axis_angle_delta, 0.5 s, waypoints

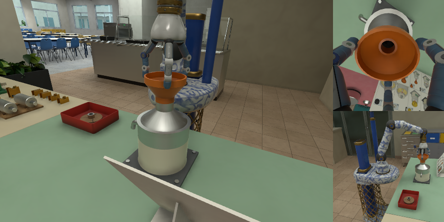R 470 164 285, 1 0 -100, 0 100 0, 109, tips 0 -65 147, 53 29 147, -54 30 147. Base. Camera 893 372 400, -82 -39 -42, -45 89 4

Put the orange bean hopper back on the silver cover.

position: 0.0 0.0 1.4; rotation: 1.00 -0.08 0.02 0.1; gripper: 11.4; thumb: 0.0 -0.3 0.0; index: 0.2 0.2 0.0; middle: -0.3 0.2 0.0
base: 0.0 0.0 0.0
